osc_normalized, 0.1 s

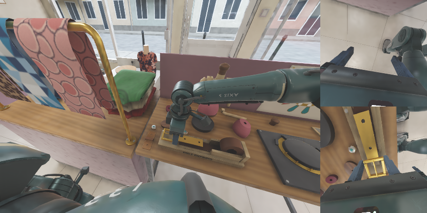R 381 23 838, 0 0 -100, -100 1 0, 58. L 105 340 607, -1 0 -100, -1 -100 0, 110. Base. Camera 111 22 1221, 73 19 -65, 26 -97 0

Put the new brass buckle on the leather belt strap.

[-0.002, -0.003, -0.011, 0.000, 0.000, 0.000, 0.28, 0.000, 0.000, 0.000, 0.000, 0.000, 0.000, -1.00, 0.000, 0.000, 0.000]
